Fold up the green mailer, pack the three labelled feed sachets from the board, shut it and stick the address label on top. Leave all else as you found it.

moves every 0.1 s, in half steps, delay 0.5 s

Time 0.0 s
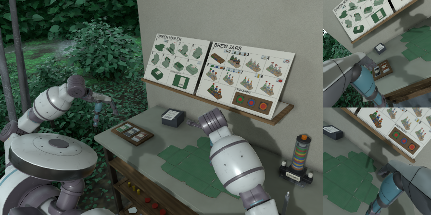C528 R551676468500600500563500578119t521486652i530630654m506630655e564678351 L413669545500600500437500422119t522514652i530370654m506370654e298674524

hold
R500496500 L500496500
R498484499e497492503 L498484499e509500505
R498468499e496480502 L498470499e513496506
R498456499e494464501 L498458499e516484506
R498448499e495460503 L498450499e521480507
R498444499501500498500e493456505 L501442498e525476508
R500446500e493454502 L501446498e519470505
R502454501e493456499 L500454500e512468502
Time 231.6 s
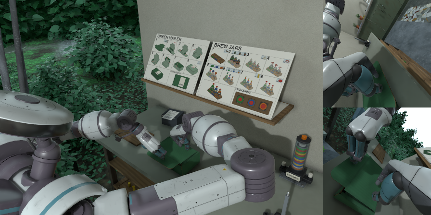C528 R513703521523595521431501572012t521535653i523581655m509554593e553629386 L482708508534588533431499572012t521464653i523419655m509445593e340681527

L506554508e498514493
L511542512t500501500
L506524508t502501500i500500501
Rt501503500i500498500m500500499
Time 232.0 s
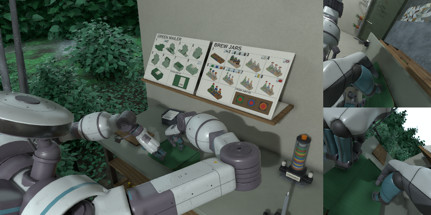C528 R507709529520596519431500572012t521535653i523580654m509554593e550633396 L481709508534588533431500572012t521464653i523419654m509445593e340681527

R504516498497500500500t501508498i501493498m500500497 L503512505t504502501
Rt502513497i502487497m500499496
Rt501510498i502489497m500500496 Lt504502501
R505514497t499493502i499503501m499501503 L505508504
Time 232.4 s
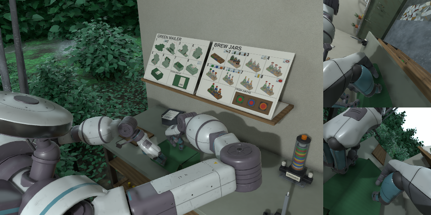C528 R507709529520596520431499572012t521535653i523580654m509554593e550633396 L482717508534588533431499572011t519464653i523419654m509445593e339684525

R520492511498500496500i499508502m500500503 L500478500i500500499
R537466528504500493500i499509502m500500503 L495438496t502503500
R545462540513500485500t500495501i499505501m500500501 L499408502t501502500
R542484537519500477500t500498500i499500500e497482503 L506398505t499500500
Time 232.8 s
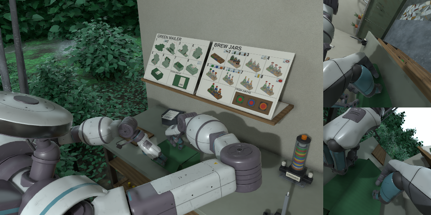C528 R507709529519596520431499572000t522545651i524576653m509553590e550633396 L482717508534588534431499572011t520463653i523419655m509445593e339684525

R540524536518500478500i500498500e495504512 L512398510t498499500
R543554538514500486500e493524518 L517402514
R532566527 L503438513492494506500
R512558510 L482476506483488512500
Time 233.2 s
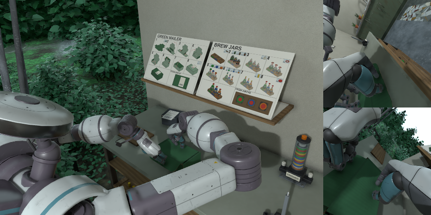C528 R510706531521596520431500572011t521537653i523581655m509554592e550632397 L482712507534588533431499572013t523465654i523420654m509445593e339682526

R497536497 L462506499477482515500
R495514496501500498500 L454514496476480516500
L453518495475480518500
L457520496475482518500
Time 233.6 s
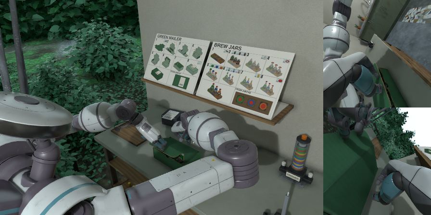C528 R519708540533589531431500572012t521535653i523581655m509554593e548633399 L483691509534588533431500572013t522465653i523419654m509445593e345674530

L471514497483488512500
Le489494501
hold
L500498500500500500500
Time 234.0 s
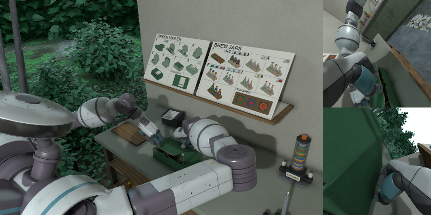C528 R521716541534589532431500572012t521535653i523581655m509554593e548637400 L477689509522595523423502564013t522465653i523419654m509445593e342671531

hold
R500500500
L499502502
R498498499 L497502500
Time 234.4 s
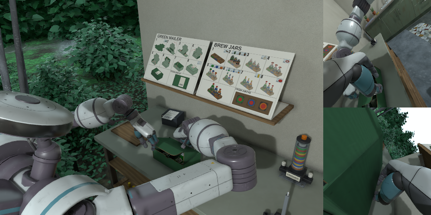C528 R521717541534588532431500572012t521535653i523581655m509554593e548637400 L470692508513598513418503556013t522465653i523419654m509445593e338671530

hold
hold
hold
R494500495500496500500 L498516490500496500500
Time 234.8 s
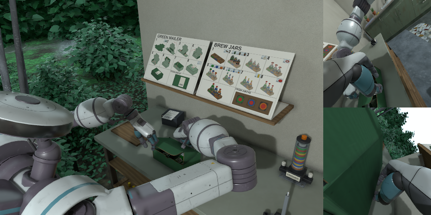C528 R521716541534588532431500572012t521535653i523581655m509554593e548637400 L470692508513598513418503556013t522465653i523419654m509445593e338671530

R488500490500494500500 L497532482500494500500
R489500491i500499499 L505530494
L517514514500498500500
L527504527
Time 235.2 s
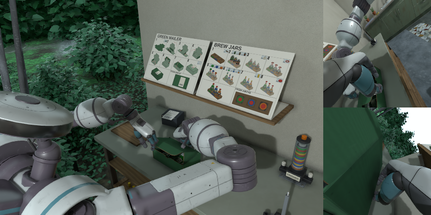C528 R521716541534588532431500572012t521535653i523581655m509554593e548637400 L470692508513598513418503556013t522465653i523419654m509445593e337671530

Ri500501500 L528504529
Ri500501501 L520514519
L509528508
Rt501500500 L500542503i499498501
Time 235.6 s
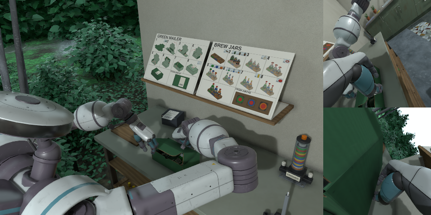C528 R519716540533588533429500570012t521535653i523581655m509554593e549638399 L470697506512598513416503554013t522465653i523419654m509445593e337673529

L496548499
L495550496
L495552496e485514493
Ri500499500 L494552498
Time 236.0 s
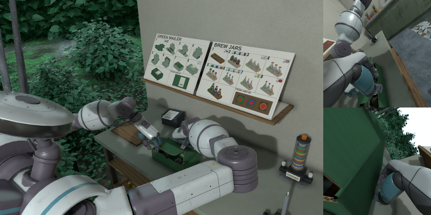C528 R519716540533588533429500571012t521535653i523581655m509554593e549638399 L475699511512598513416503554012t522465653i524421654m509445593e341675529

Rt501501501 L496550499
L503538505
L513522513499498502500
Rt501501500i500498499 L520500519497498503500
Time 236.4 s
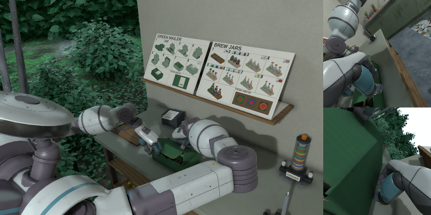C528 R519716540533588533429500571012t521535653i523581655m509554593e549638399 L474708510513598513416504554013t522465653i523419655m509445593e338678528

L524480525496498505500m500500501
L525464529494498508500
Ri500498500 L528460529491498511500
Rt502501499 L530460530490498510500
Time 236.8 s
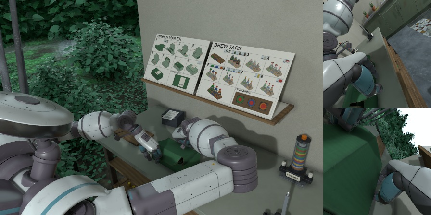C528 R519716540533588533429500571013t521535654i523582655m509554593e549638399 L474716510513598513416504555013t522465653i523419655m509445593e337681527

L530466530491498508500
L524480525492498509500
Rt502500500 L517490517494498508500
L509498508495498506500
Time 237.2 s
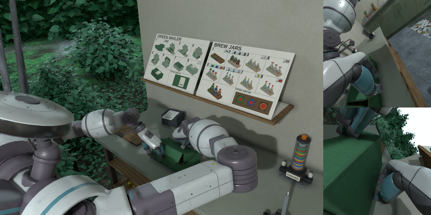C528 R519716540533588533429500571012t521535654i523581655m509554593e549638399 L477713514510599511416503555013t522465653i523419655m508446593e342680528

L503500505
hold
hold
hold
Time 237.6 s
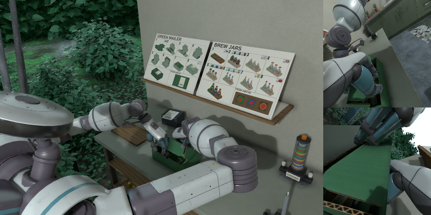C528 R519716540533588533429500571011t521536653i523581655m509554593e549637399 L483706519505600505416502554013t522465653i523419655m508446593e352677530

hold
Rt502499500
Rt503499500
hold
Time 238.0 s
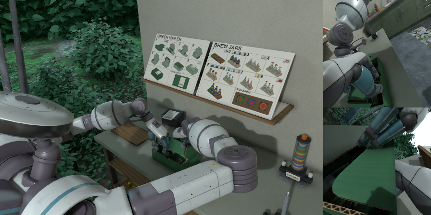C528 R519716540533588533429500571011t521536653i523581655m509554593e549638399 L483706520503600503416501554013t522465653i523419655m508446593e354677530

Rt503499501 Li500501500
Ri500499499
hold
hold
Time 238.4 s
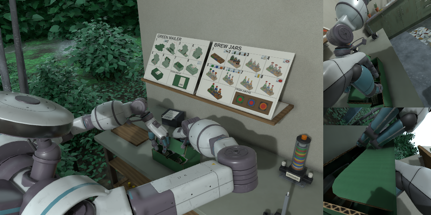C528 R519716540533588533429500571011t521536653i523581655m509554593e549638399 L483706520503600503416501554013t522465653i523419655m508446593e354677530

Rt502501500
Ri500501500
L500502500499496502500t500498500i501503500
Ri500501501 L501504496497490503500t500495500i501506500
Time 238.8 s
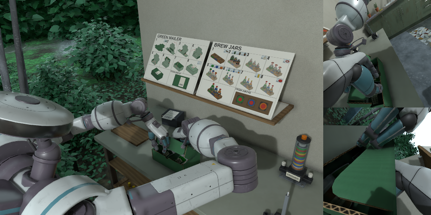C528 R519716540533588533429500571012t521535653i523580655m509554593e549638399 L483706520503600503416501554013t522465653i523419655m508446593e354677530

L501506493497482503500t500495500i501506500
L500506490496478505500t499495500i500506500e490494502
L500506487496476505500t499495500
L500506487495470506500t500495500
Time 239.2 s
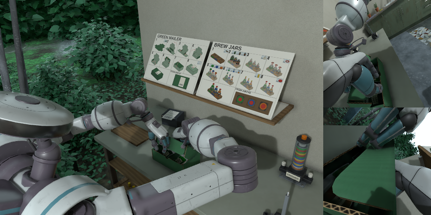C528 R519716540533588533429500571012t521535654i523580654m509554593e549638399 L483706520503600503416501554012t522465653i523420655m508446593e354677530

R496500499500498500500 L499512486494466508500t501494498i501507498m500500499
R493494496500496500500 L496524489496472505500t500499500i500501500m500499500
R489486491500494500500e502486494 L495534491497480503500i500499500
R489480491e504486493 L494538492
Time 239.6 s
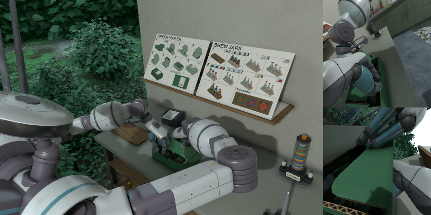C528 R519716540533588533429500571012t521535653i523581655m509554593e549638399 L483706518501600501411501545004t522460653i524426655m508446593e352676530

R492476494e502482494 L492538491m500500501
R494482492497500503500t500500499e502488494 L492538491
R492478491495500506500e502492494 L495530496
R487478487490500510500e500492500 L497520497
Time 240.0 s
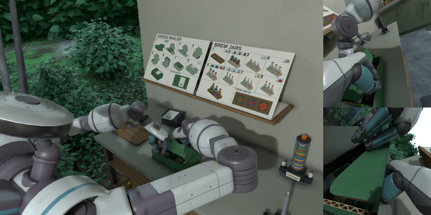C528 R519715540533588533428500570012t522535654i523581655m509554593e549638399 L483708515498600498404499527000t522454652i525432654m508446592e350677530

R484470484487500513500t499500500
R481466482486500514500 L500500500
R483476480484500513500
R486490486488500511500
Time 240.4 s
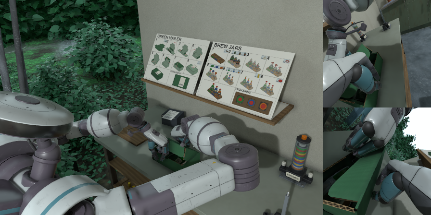C528 R517711538532589534427500568012t523535653i523581655m509554593e549634398 L481716513498600498403498523000t521456653i524429655m508446593e347680528

R489506488491500508500
R490516490i500499499
R490518490
R492520491
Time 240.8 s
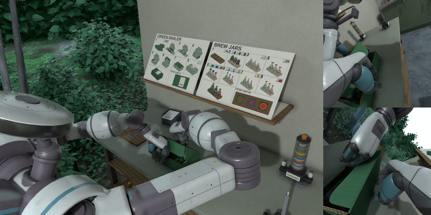C528 R514706535524593526427500569012t522535653i523581655m509554593e549632397 L481718513498600498403498523000t521456653i524429655m508446593e347681528

R492520491i500498500
R494520492497498500500t501500501
R494522492 L500498503500498500500m501499500
R492526494 L497496497
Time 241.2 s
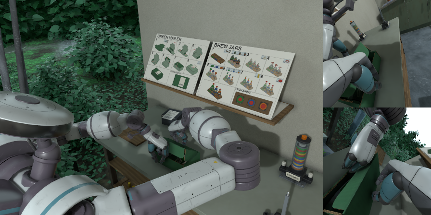C528 R511704532519596521427500569012t521535653i523582655m509554593e549633397 L481719513497600498403498523000t521456653i524429655m508446593e347681528

R492528494i500497500 L489490494500502500500
R490532490t502499501 L478478495507512495500
R490536490t503499500 L470468501513520490500
R490538490e499510504 L465464505517526486500
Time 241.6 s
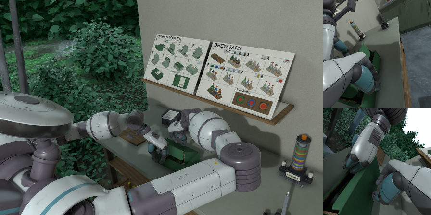C528 R510705531519596521428499569012t520536653i523582655m509554593e550633396 L481719512498600498403498523000t521456653i524429655m508446593e347681528

R494534495e498506506 L462464505517528486500m499500500
R498522499 L461466504519530487500
R500520497 L462468508519528487500
R500510497t503501500 L463474516520528488500
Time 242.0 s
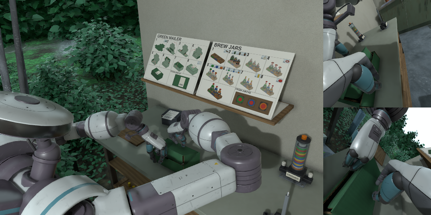C528 R510706530519596521428499569012t520536654i523581655m509554593e550634396 L478717511499600501404499526000t521456653i524429655m509445593e344680528

R503494497 L460476529522526489500
R510470490496500502500 L457478540525526489500
R525450482493500505500t500501500i500500499 L456482547526524490500e444468493
R548456467488500511500t498501500i500501500e510490472 L455482548528524492500
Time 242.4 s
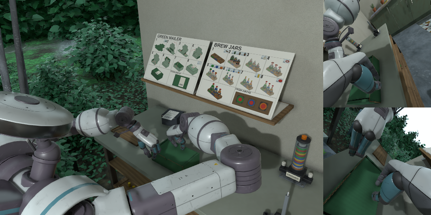C528 R508709529519596521427499569012t521534653i523580655m509554593e550634396 L471709512511598514411503545000t521456653i524429655m508445593e334676528

R567474454484500513500t498500500e512502466 L455482548528524492500
R575488447482500516500e512510466 L455484548526524490500
R576490446482500516500i500501500e511510468 L459486547523522491500
R575486447483500517500e510510469 L475490531515514494500
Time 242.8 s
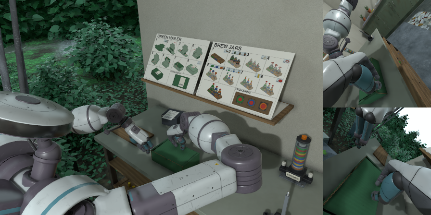C528 R510706528518597519427500569011t523535653i523579655m509554593e551633394 L462703519524593528423501564000t521456653i524429655m508445593e320670526

R568486452484500516500e507508479
R543494470490500510500
R519500490
hold
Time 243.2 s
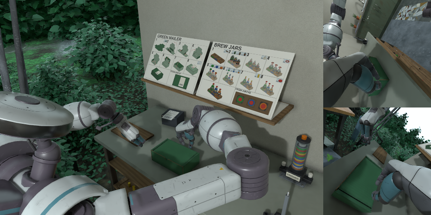C528 R521700519510599510427500568011t522535653i523580655m509554593e553633388 L454700528535585539433493574000t521456653i524429655m508445593e311666524

hold
hold
hold
L501500498
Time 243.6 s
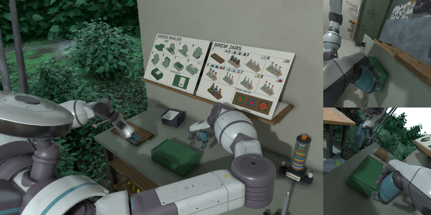C528 R533697510500600501427499568012t522535653i523581655m509554593e554635383 L451698532540581542438490578000t521456653i524429655m508445593e307664522

L501500498
hold
hold
L512504526513506506500t500502500i500498500
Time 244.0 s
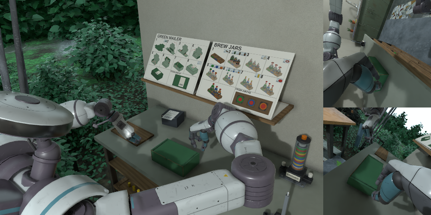C528 R533698510500600500427500568012t522535653i523581655m509554593e554635383 L451698532539582542438490577000t521456653i524429655m508445593e307664522

L528508551528512510500t500505500i499494500
L536512566535516511500t500508500i499491500
L536514566535516511500t500508500i499491500
L533512566535514511500
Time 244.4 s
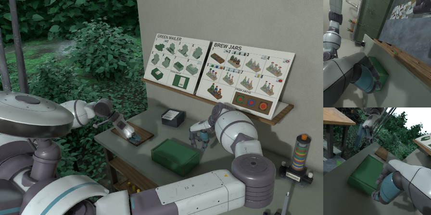C528 R533698510500600500427500568012t522535653i523581655m509554593e554635383 L451698532539582542438490577000t521456653i524429655m508445593e307664522

L532508565535514511500
L532510565535516511500
L533512566538516511500
L535514568538514511500e544496513
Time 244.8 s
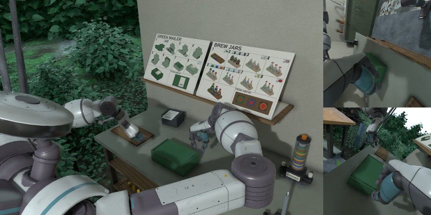C528 R534698510500600500427500568012t522535653i523581655m509554593e554635383 L456700543539575553446472579008t521462653i524422655m508445593e314665525

L533512566535514511500
L532510568535516511500
L530512567535516511500
L532512568536514509500
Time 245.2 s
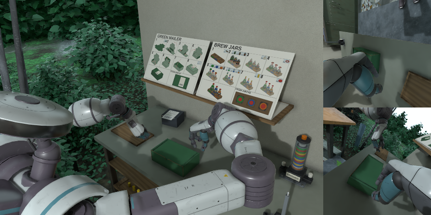C528 R533698510500600500427500568012t522535653i523581655m509554593e554635383 L463702557540564566457450575014t521466653i523418655m508445593e324667528

L534514569536514509500
L537518575529512509500
L542522578519508505500
L549526585510504503500
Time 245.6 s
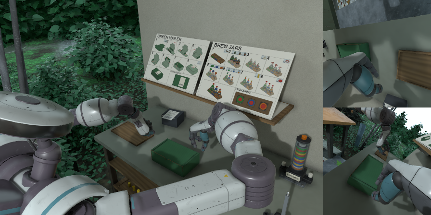C528 R533698510500600500427500568012t522535653i523581655m509554593e554635383 L471704573544548576472427562014t521466653i523418655m508445593e335667531

L551528583e567502504
L535518555
hold
hold
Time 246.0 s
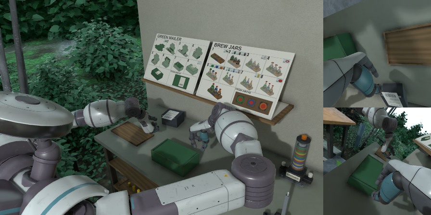C528 R533698510500600500427500568012t522535653i523581655m509554593e554635383 L477706586548536580480416550014t521466653i523418655m508445593e341668532

hold
hold
hold
L502502501
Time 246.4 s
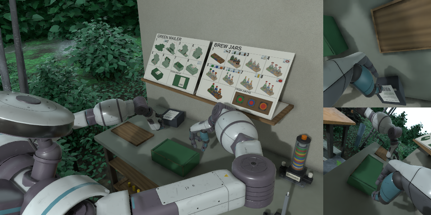C528 R534698510500600500427500568012t522535653i523581655m509554593e554635383 L486711600549534580482414548014t521466653i523418655m508445593e354669532

L502502501
hold
hold
hold
